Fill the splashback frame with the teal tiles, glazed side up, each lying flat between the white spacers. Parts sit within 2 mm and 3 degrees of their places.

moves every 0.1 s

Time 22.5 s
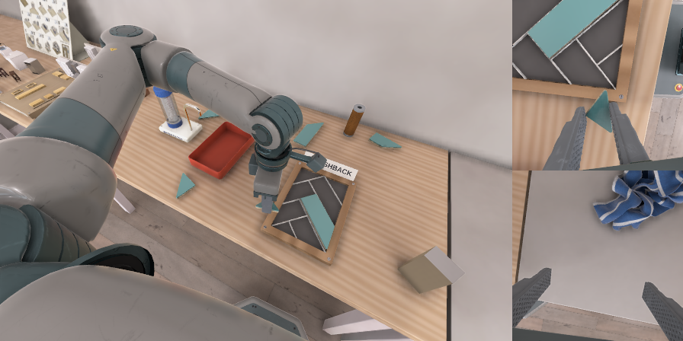C552 R670577264500600500591500459128e649510182 L507625323500600500474500403033e434551369 E524552

L538518471500521500500
L529518477500517500500
L518516485500512499500
L508512492500508499500
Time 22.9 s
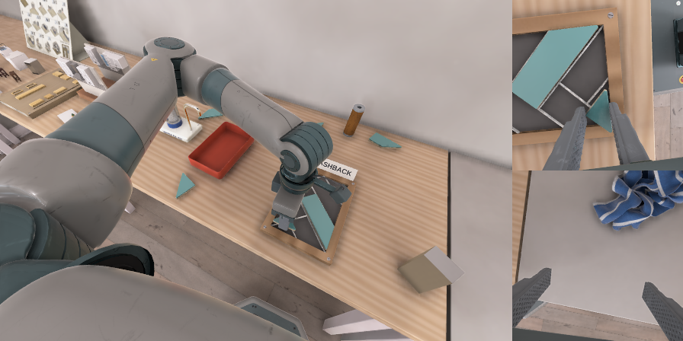C552 R669577264500600500591500459128e648510182 L517631315500600500455500411033e452557369 E524552

L502506497
hold
L499500499
hold
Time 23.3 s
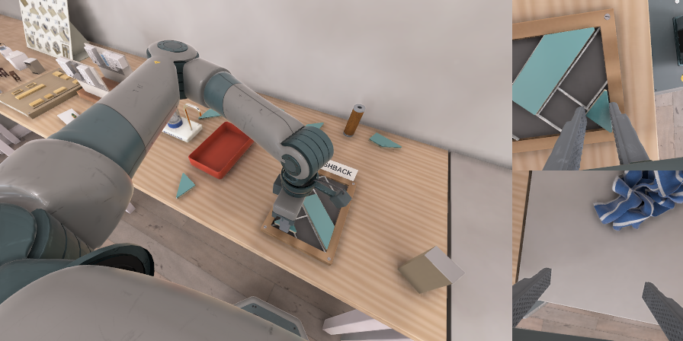C552 R670577264500600500591500459128e649510182 L518632315500600500453500412033e453558369 E524552

hold
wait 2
L498499500
hold
L498499500
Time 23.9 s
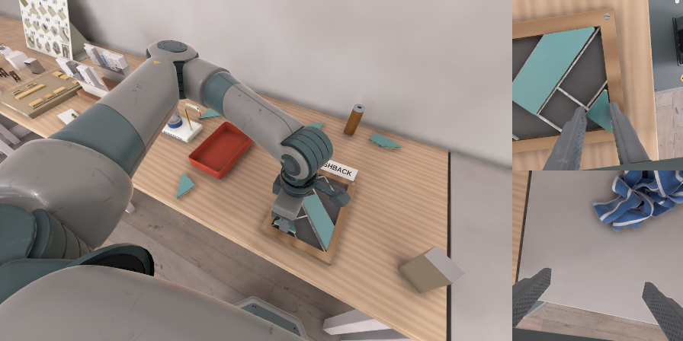C552 R670577264500600500591500459128e649510182 L517632315500600500453500412033e453558369 E524552

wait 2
L498503499
L498507498
L498510498
L499510499
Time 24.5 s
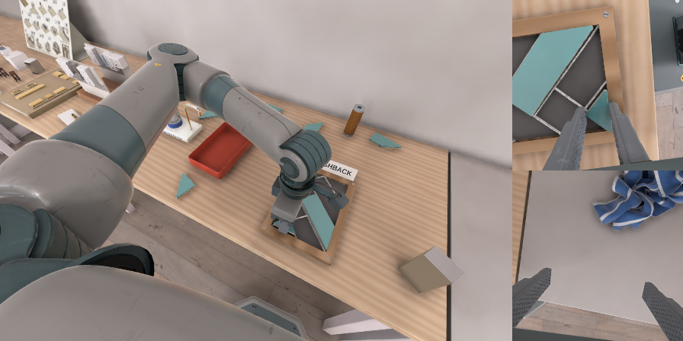C552 R670577264500600500591500459128e649510182 L517634315500600500453500412033e452560369 E524552

L499508500
L499506499
L499504499
hold
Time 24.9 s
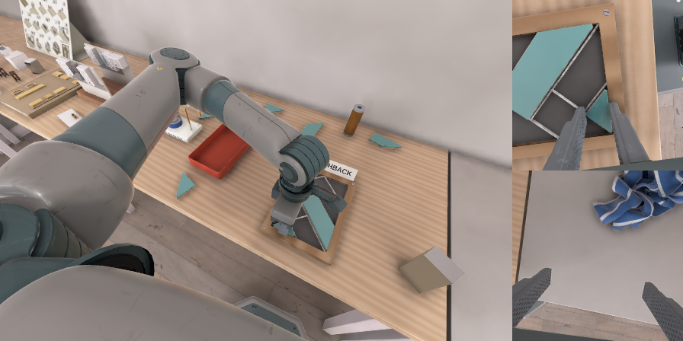C552 R670577264500600500591500459128e649510182 L517637315500600500453500412033e452562369 E524552

hold
L499500500499501500500
hold
hold
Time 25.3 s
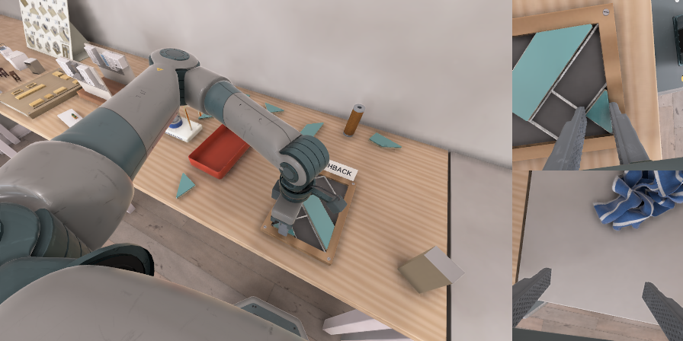C552 R670577264500600500591500459128e649510182 L517637315500600499453499412033e452562369 E524552

hold
L499499500501500499510
L499499500501500499507
hold
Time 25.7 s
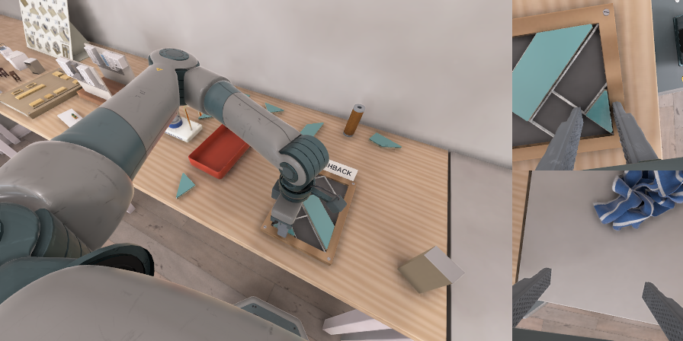C552 R670577264500600500591500459128e649510182 L517637315500600500453500412043e452562369 E524552

L498500499500500500500
hold
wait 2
L498493500
L496485502500501500500
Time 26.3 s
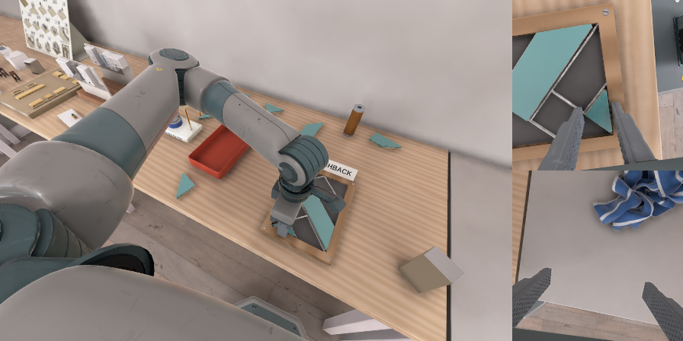C552 R670577264500600500591500459128e649510182 L517637315500600500453500412040e452562369 E524552

L490472509500505500500
L482464516500509500515
L471462524500514500500
L461466529500518500530
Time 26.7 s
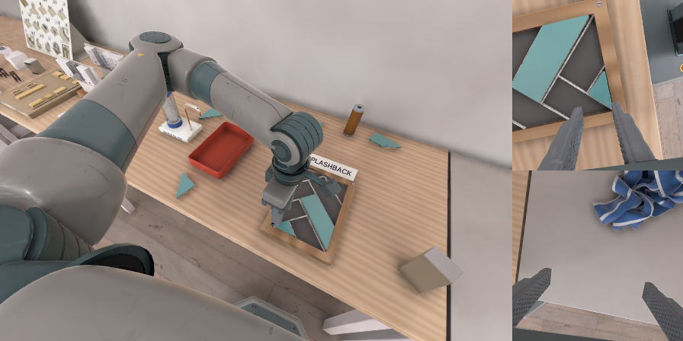C552 R669577264500600500591500459128e648510182 L512626320500600500445500417040e443553370 E524552

L454473532500521500500
L451479532500522500540
L449484530500523500537e430485485
L448488529500523500500
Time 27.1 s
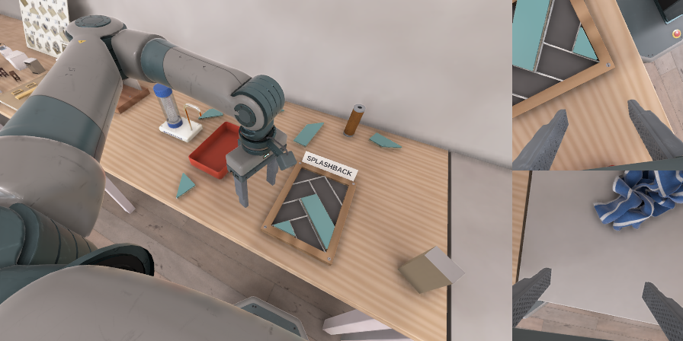C552 R670577264500600500591500459128e649510182 L496618331501600500425500434084e419546367 E524552

L446491527500523500500
L445494525501522500500
L443497523501522500500
L442500521501522501500
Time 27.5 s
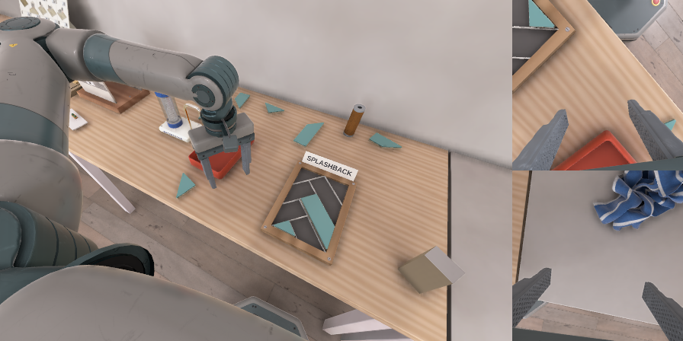C552 R670577264500600500591500459128e649510182 L480616339501600499412501453084e394545357 E524552

L440505519500523501500
L440509517500523501500
L441516514500522500500
L445521511501520500500
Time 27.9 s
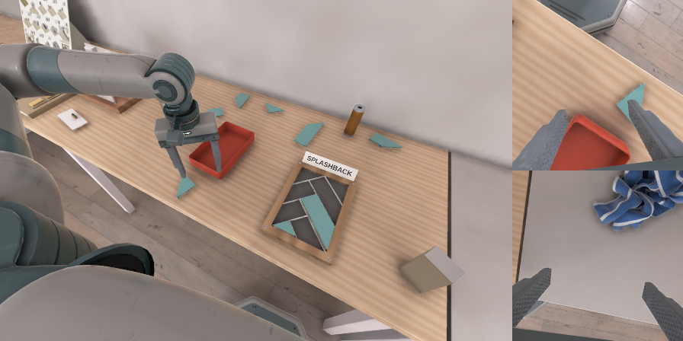C552 R670577264500600500591500459128e649510182 L457619347501600499402500482084e372547342 E524552

L456527507501517500500
L469529504501513500500
L483525501501509501500
L492518500
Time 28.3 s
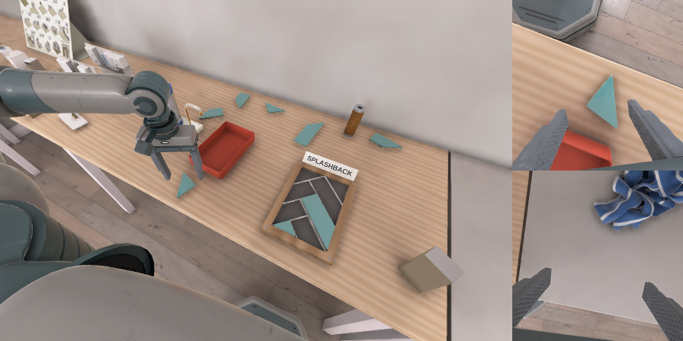C552 R670577265500600500591500459128e649510182 L445628349501600500400501500084e362550332 E524552

L498510499500502500500
L499504499500501500500
hold
hold
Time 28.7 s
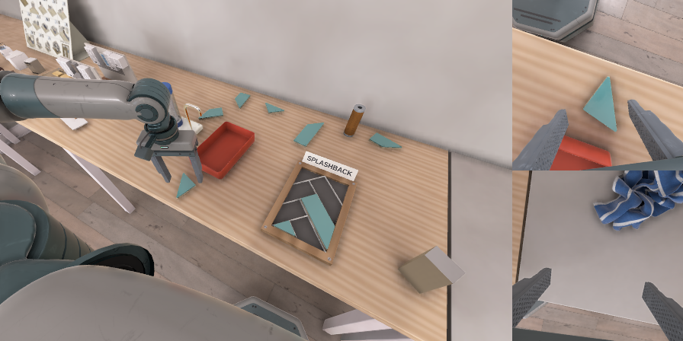C552 R670577265500600500591500459128e649510182 L444631349500600500400500502084e362551331 E524552

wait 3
L500499499
L501499499
hold
hold
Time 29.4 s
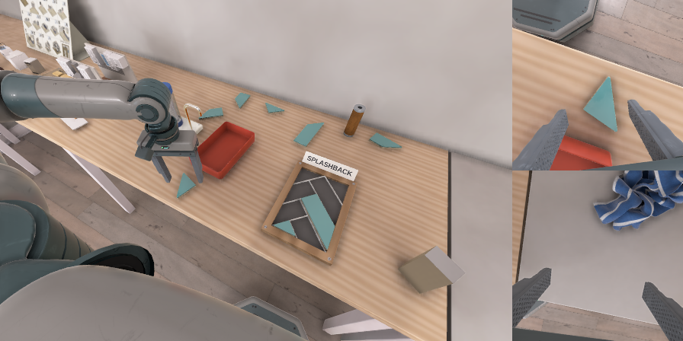C552 R670577265500600500591500459128e649510182 L445631349500600500400500502084e362551332 E524552

hold
L499505501500500500496
L499510502500500500491
L499515502e501501503
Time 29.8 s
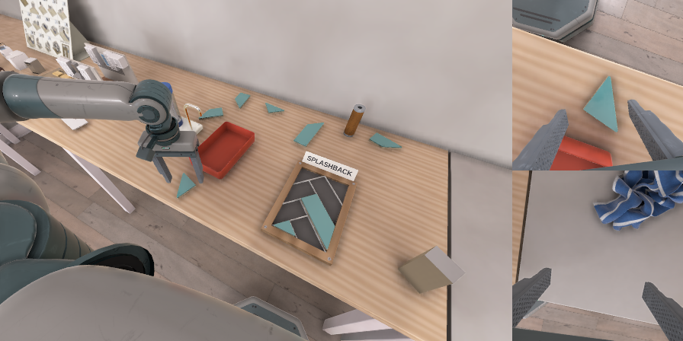C552 R670577265500600500591500459128e649510182 L445633349500600500400500502084e363552332 E524552

L499517501500500500485
L499515501
L499513500500500500479
L499509500
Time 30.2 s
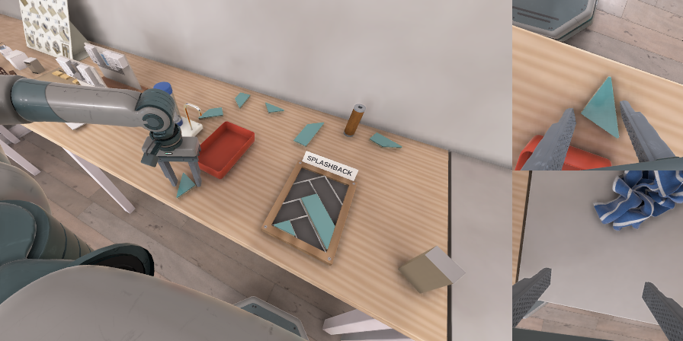C552 R670577265500600500591500459128e649510182 L445638350500600499400500502063e363552333 E524552

L500506499
hold
hold
hold
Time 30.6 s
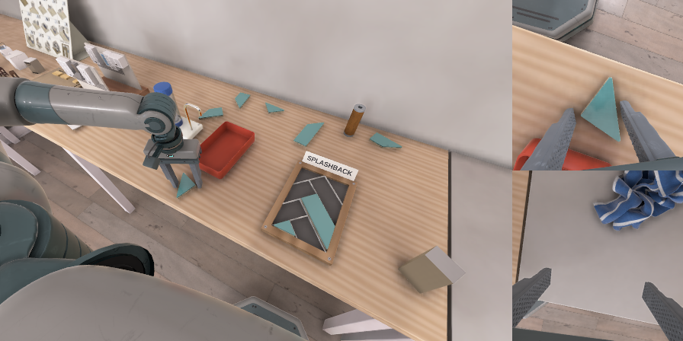C552 R670577265500600500591500459128e649510182 L445640350500600499400500502063e364553333 E524552

L499500499501500500460
L499500500501500500460
L499499499500500500460
L499499499500500500490
L499498499500500500490
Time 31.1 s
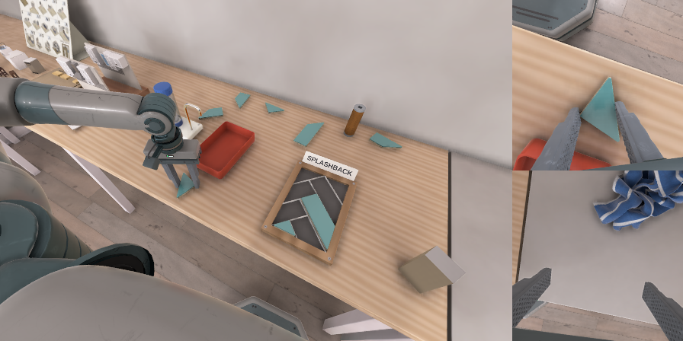C552 R670577265500600500591500459128e649510182 L445640350500600500400500502049e364553333 E524552

L500492500500500500490
L501483499500499500500
L504467499500497499500
L509454498500494499500
